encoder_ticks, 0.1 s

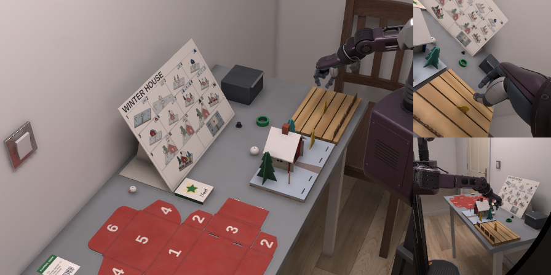R joints 98 65 -107 109 78 -40 19, 519 -204 146, 7 5 -100, 85 53 8, 6, tips 13 26 104, 13 52 105, 5 37 62, -8 34 55, -18 33 50. Torso joints 635. Base. Camera -578 1000 1242, 64 -44 -63, -59 -80 -5
3165,2786,836,3292,2935,1596,2259,6,13,26,104,13,52,105,5,37,62,-8,34,55,-18,33,50,635,0,0,2048

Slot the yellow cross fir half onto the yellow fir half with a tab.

3129,2790,832,3299,2808,1594,2419,7,13,26,104,13,52,105,5,36,62,-8,34,55,-18,33,50,635,0,0,2048
